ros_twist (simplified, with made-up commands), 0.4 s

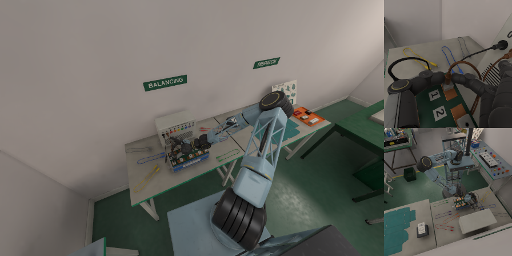R 607 139 134, 31 85 -43, 94 -34 2, 11, tips 0 -18 157, 30 112 167, 0 16 159, -30 118 162. Camera 17 176 954, 67 -23 -71, -33 -94 0

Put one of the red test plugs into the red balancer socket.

twist: {linear: {x: -0.016, y: -0.030, z: 0.028}, angular: {x: -0.17, y: 0.05, z: 0.00}}
gripper: {position: 0.019}
thumb: {thumb_x: 0.000, thumb_y: 0.000, thumb_z: 0.000}
index: {index_x: 0.000, index_y: 0.011, index_z: -0.011}
middle: {middle_x: 0.000, middle_y: 0.001, middle_z: 0.000}
ring: {ring_x: 0.000, ring_y: 0.001, ring_z: -0.002}
